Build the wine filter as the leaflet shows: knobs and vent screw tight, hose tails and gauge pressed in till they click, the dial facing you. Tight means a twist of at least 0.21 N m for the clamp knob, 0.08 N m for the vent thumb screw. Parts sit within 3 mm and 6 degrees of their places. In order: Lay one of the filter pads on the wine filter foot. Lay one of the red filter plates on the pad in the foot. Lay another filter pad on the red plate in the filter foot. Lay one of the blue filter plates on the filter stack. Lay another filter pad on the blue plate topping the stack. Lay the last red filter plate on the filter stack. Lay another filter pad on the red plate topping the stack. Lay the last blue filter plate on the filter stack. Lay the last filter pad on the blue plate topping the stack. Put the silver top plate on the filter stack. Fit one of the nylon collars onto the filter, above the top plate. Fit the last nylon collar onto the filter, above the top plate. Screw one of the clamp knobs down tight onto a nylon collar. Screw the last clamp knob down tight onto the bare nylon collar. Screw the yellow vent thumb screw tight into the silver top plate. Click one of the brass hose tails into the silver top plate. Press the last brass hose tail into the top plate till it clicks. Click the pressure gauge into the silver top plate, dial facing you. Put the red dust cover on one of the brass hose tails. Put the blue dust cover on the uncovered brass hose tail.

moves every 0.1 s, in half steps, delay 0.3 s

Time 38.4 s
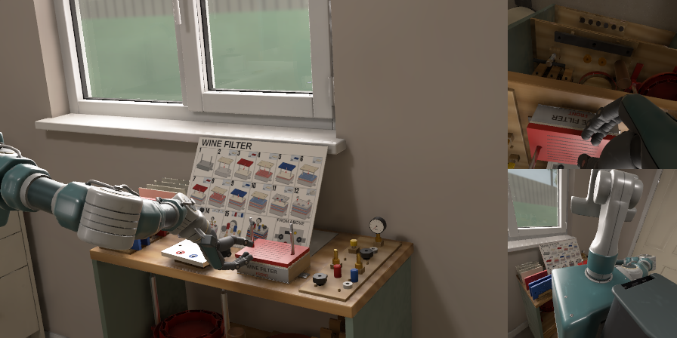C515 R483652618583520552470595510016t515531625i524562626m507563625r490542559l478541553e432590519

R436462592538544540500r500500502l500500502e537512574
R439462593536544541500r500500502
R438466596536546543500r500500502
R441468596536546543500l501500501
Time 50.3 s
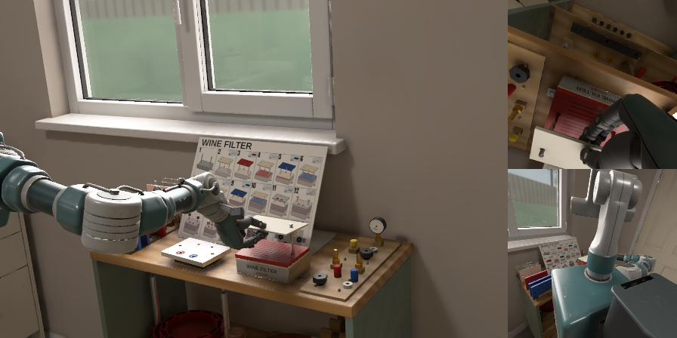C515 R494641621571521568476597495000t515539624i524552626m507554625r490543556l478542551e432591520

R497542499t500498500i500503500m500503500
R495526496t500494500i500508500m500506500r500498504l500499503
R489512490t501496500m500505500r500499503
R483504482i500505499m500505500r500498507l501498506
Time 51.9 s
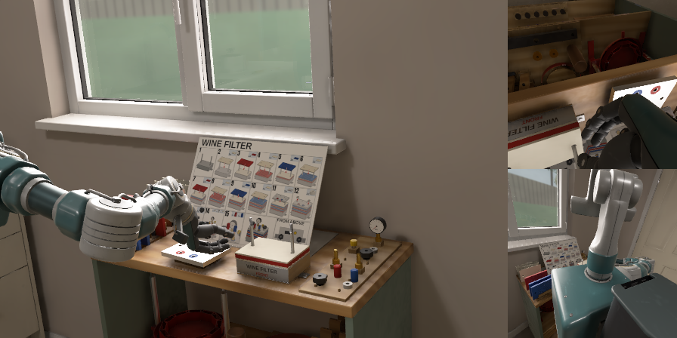C515 R470646626585535539450577540015t515532625i524562625m506562625r490540566l479540559e432596521

R413470564532550548500
R415474563530550550500
R416476562529548551500
R417480564529548551500
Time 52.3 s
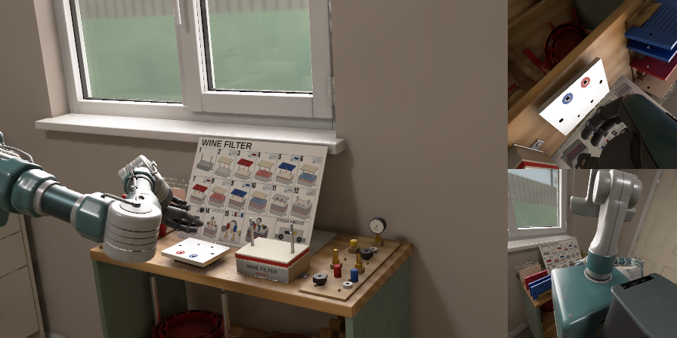C515 R451640638580557519450545574015t515532625i524562625m506562625r490540566l478539560e438602534

R419482565529548551500
R419486565527548552500
R420488564527548552500
R420492567524548551500
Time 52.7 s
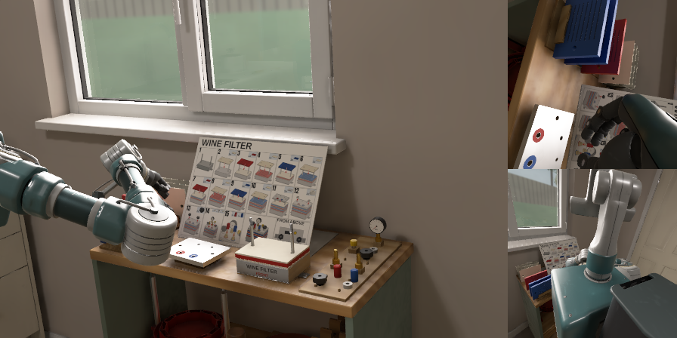C515 R432636651559581507471513595015t515532625i524562625m506562625r490540566l478539560e441612552

R421496569524548551500e466554587
R422500571524546554500
R425504568524544554500
R436506559520542549500
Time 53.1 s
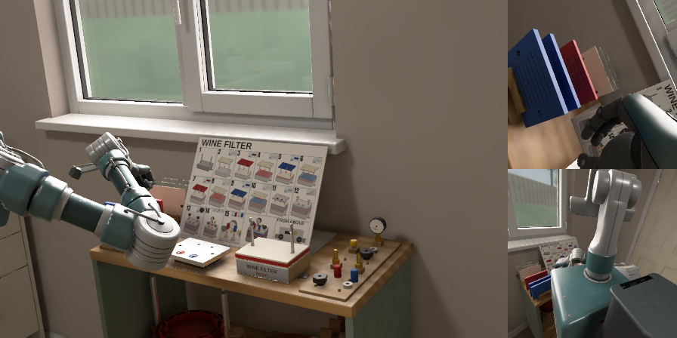C515 R414634665527596508506490599015t515532625i524562625m506562625r490540566l478539560e438623572

R450506545517536541500
R468512528511524528500
R483518514507512514500
R493512504
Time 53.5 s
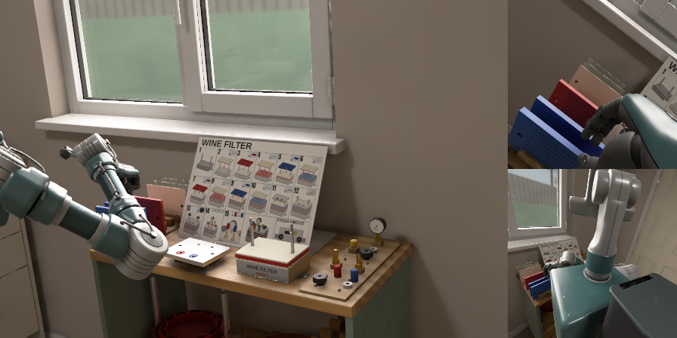C515 R398635680493598520543485589015t515532625i524562625m506562625r490540566l478539560e426635588

hold
hold
hold
R494508502
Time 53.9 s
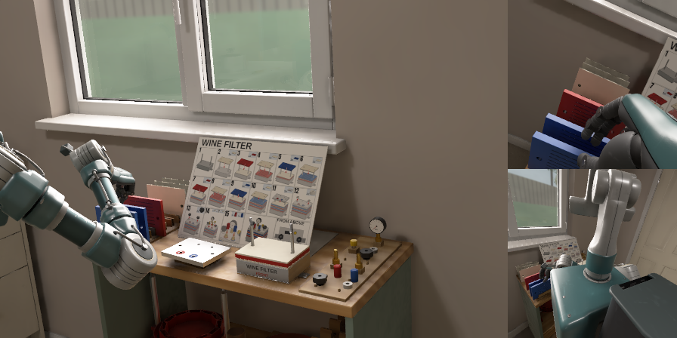C515 R393637684482595527555487582015t515532625i524562625m506562625r490540566l478539560e420641590

R492518503
R494528502
R497530502
R497526502500498500500
R497520499
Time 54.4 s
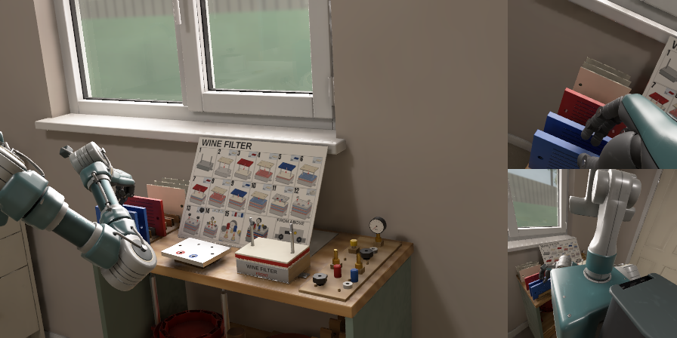C515 R392639684483595527555486582015t515532625i524562625m506562625r490540566l478539560e420642589

R497514499i499500500
hold
Rm500502501
Rm500503501
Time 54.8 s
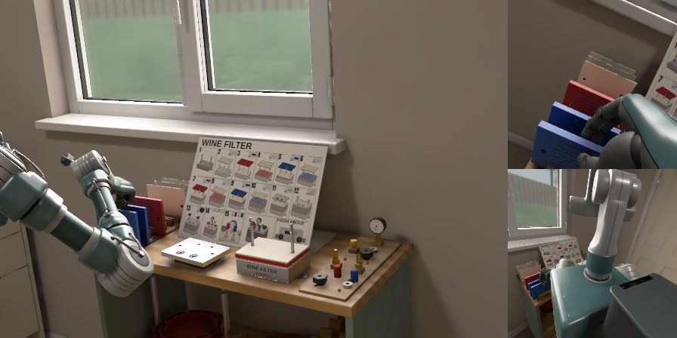C515 R392644684482595527554486583015t515532625i524562625m506561625r490540566l478539560e418644586

Rt500504500i500499501m500499501
Rt500506500i500496501m500496501
Rt500506500i500495500m500495500
Rt500506500i500493500m500497500
Rt500500499i500493499m500500499
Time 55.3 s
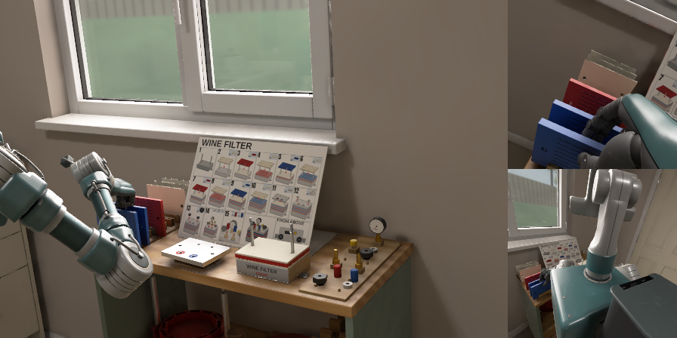C515 R392645684482595527554486583012t515534625i523562626m506559625r490540566l478539560e418644586

Rt500506498i500497499m500496498
Rt501513495i499496497m499493497r500500498l501501498
Rt502521493i498494497m499492497r500500497
Ri498492497m499491496r500500497l501500497
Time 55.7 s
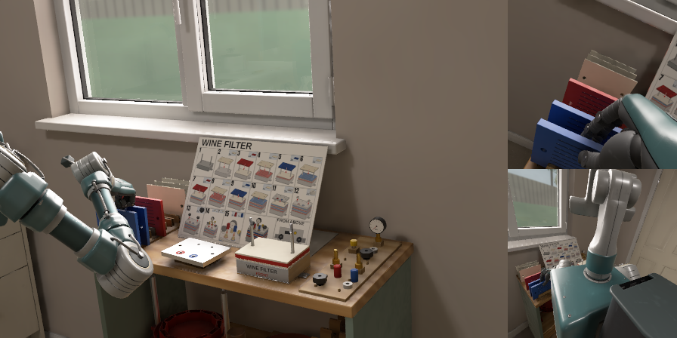C515 R392645684482595527554487583008t515534625i524556626m507557626r490540566l478539560e418644586

R498498501r500500497l500500497
Rr500500497
Rr500500497l500500498
Rr500500497l501501498
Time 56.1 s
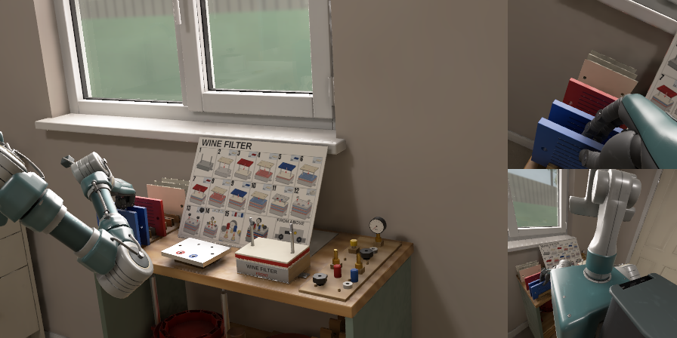C515 R392645684482595527554487583005t515537625i524557626m506557626r490540563l479539557e418644586

R497496499
R497484499r500501498l500501498
R498468501
R497460502
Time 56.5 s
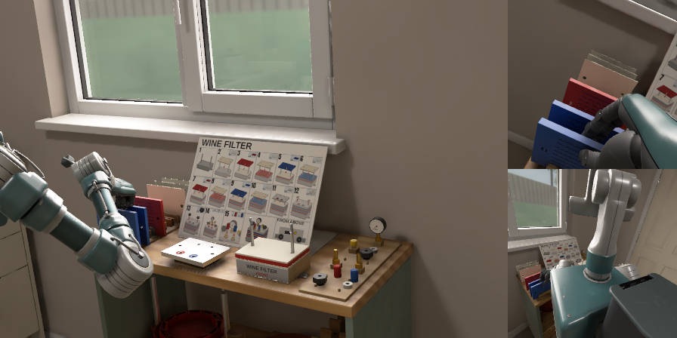C515 R392645684482595527554487583005t515537625i524557626m506557626r490540559l479540554e418644586

R497458499499500498500r499501498l500501498e515478523
R503456491495490484500
R512456478489478469500
R527458458485468455500r500502499
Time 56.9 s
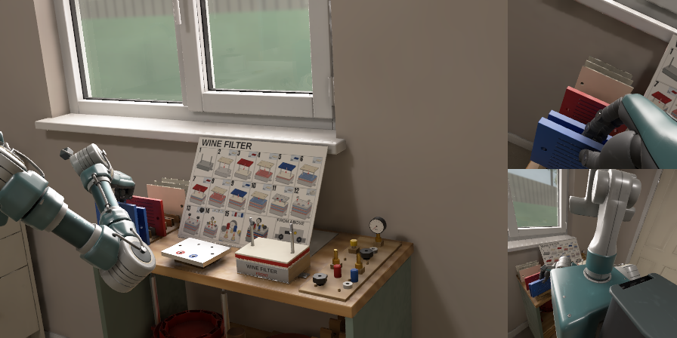C515 R392639684482595527554487583005t515537625i524557626m506557626r490541558l479541552e419642589

R544456443482462447500
R555460435480458444500
R561464436477458443500
R566470440475458444500
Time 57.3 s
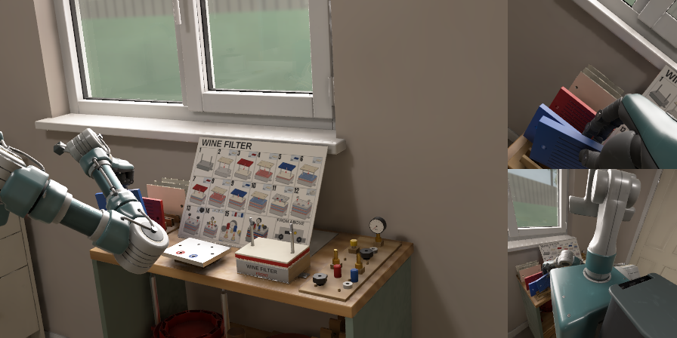C515 R398630678503598518535482592005t516537625i524557626m506557626r490542556l478542551e428633591

R569474445474458445500
R572480450474458445500
R573484454473458444500
R575488458471460445500
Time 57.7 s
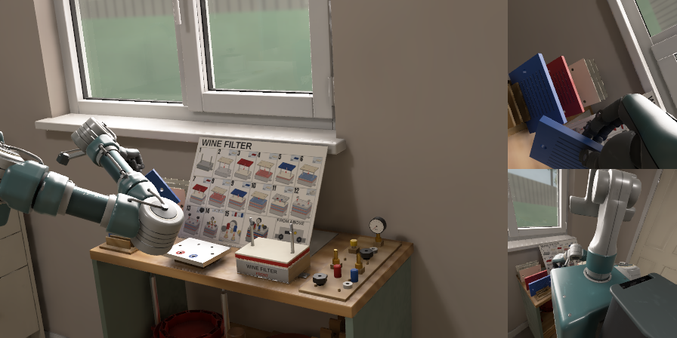C515 R414622664539592509498491600005t516537625i524557626m506557626r490543556l478542551e440617579

R578490458469460446500
R583494459468458447500
R585500458468458447500
R587504457466460448500
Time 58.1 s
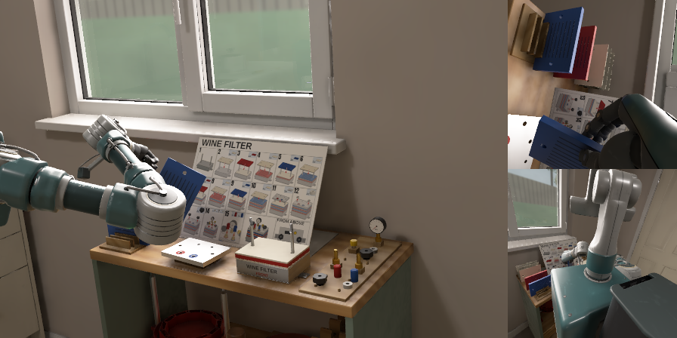C515 R431619654570571510469517594005t516537625i524557626m506557626r490543556l478542551e445605564

R591506457466460448500t501518493
R592512454464458449500
R596518449463458450500
R599520442463458450500
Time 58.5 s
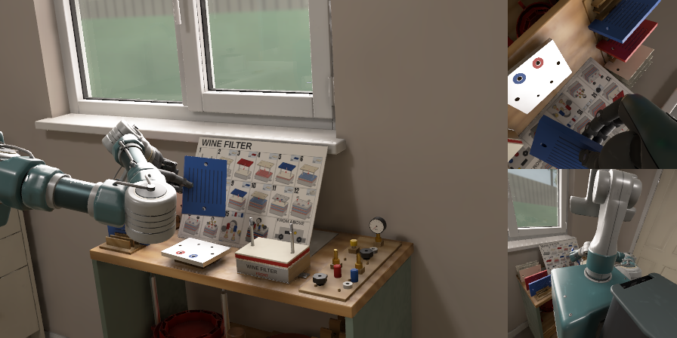C515 R451618646587544520457552574005t516537625i524557626m506557626r490543556l478542551e444598547

R599524440463460450500
R597532436461460451500
R593536434459460453500
R576536441460464457500
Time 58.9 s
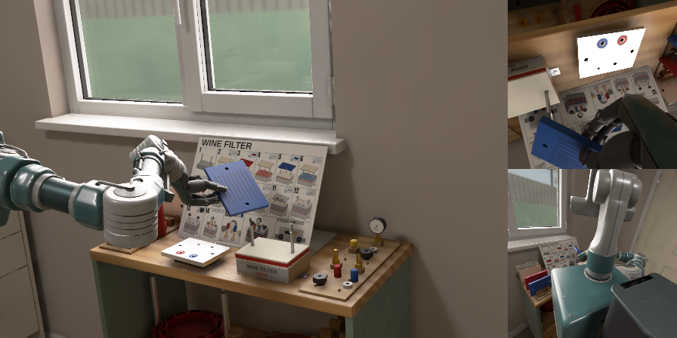C515 R473621635590519540463582543005t516537625i524557626m506557626r490543556l478542551e438593530

R554536455467470464500
R527532475476478475500
R508524490486488485500
R497512499
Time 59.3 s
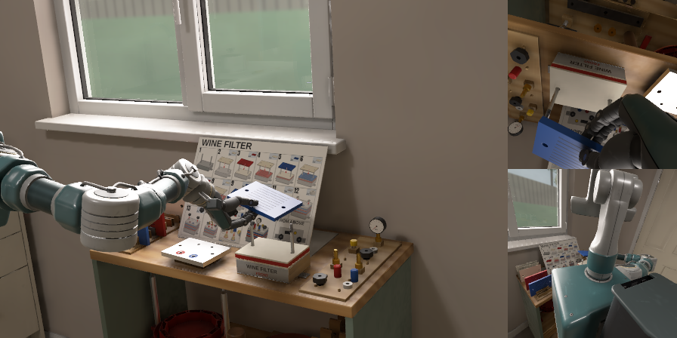C515 R491629623579505561486598510005t515537625i524557626m506557626r490543556l478542551e431590519

hold
R498498501500500500500
hold
hold
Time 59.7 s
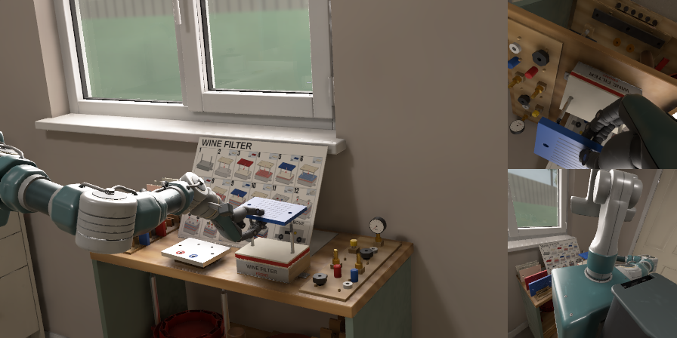C515 R493633621574504567494600501005t515537625i524557626m506557625r490543556l478542551e430590517

R497500502497500499500
R498500501496500501500
R498502501493500500500
R497504499490500499500t501517494m500490495
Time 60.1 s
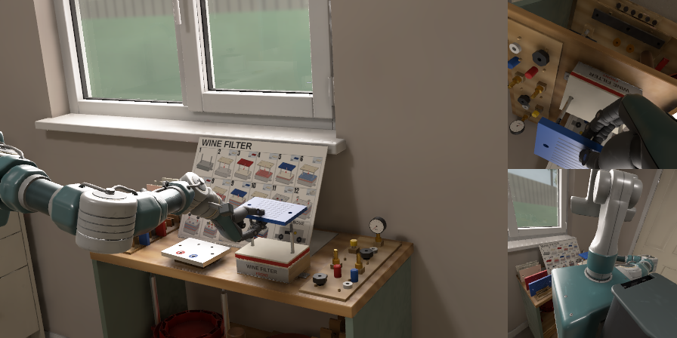C515 R494633621574504567494600500005t515537625i524557626m506557625r490543556l478542551e430590517

R497506499488500500500
R497506499491500501500
R498508501496500501500
R498512501
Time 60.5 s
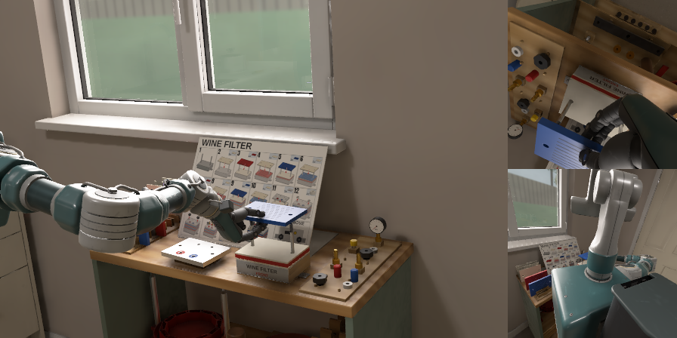C515 R494635621574508566494600494005t515537625i524557625m507556625r490543556l478542551e431591519

R496514501
R496514501
R497516502
R498516501
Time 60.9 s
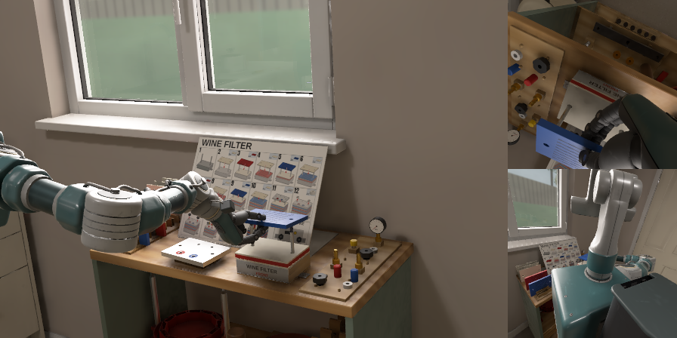C515 R494637621574511566493599491005t515536625i523556625m507556625r490543556l478542551e432591520

R497512499
R497506499
hold
hold
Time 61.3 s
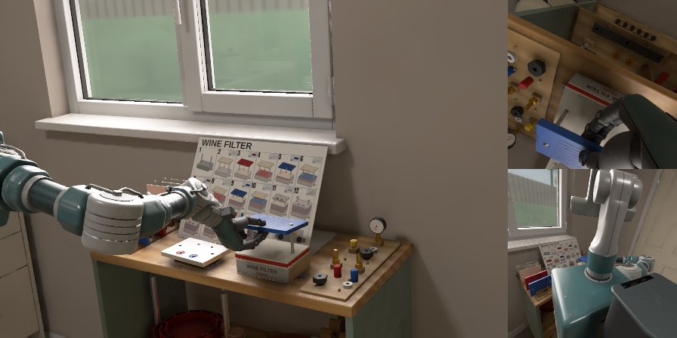C515 R494641621574511566493599491005t515536625i523556625m507556625r490543556l478542551e432592520

hold
R497502499498500501500t500510497i499496499m499495498
R497506499497500502500t499500500i500499500m500499500
R498516501495500503500t500499500i500501500m500501500
R498526501496500505500t500499500i500502500m500502500e507500510
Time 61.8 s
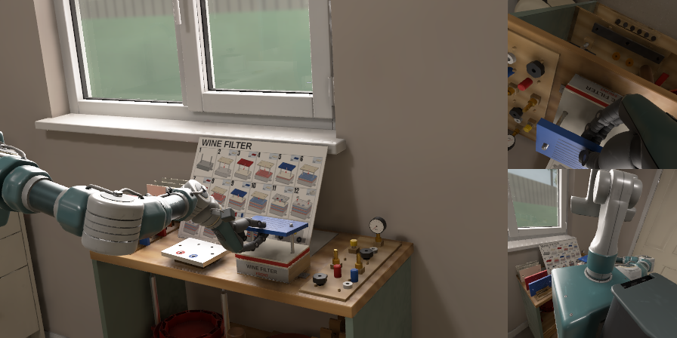C515 R494642621574511566493599491005t515536625i523556625m507556625r490543556l478542551e432593520

R497534502496500505500t500499500i500503500m500503500
R498530501496500505500t500498500i500503500m500503500
R493522497t500497500i500504500m500504500r500498504l500499503
R491508489t500498499m499503499r500499503
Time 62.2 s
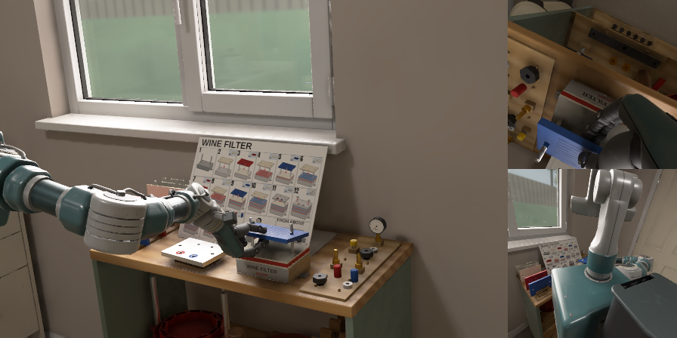C515 R494646621574516566490599488009t515534625i524558626m507558625r490543556l478542551e433593522

R485508481i500501500m499504500r500498506l501498506
R481508474m499505501r500500504l500499504
R477504472504504502500r500499503l500500503
R472496475509510506500r500500502l500500502
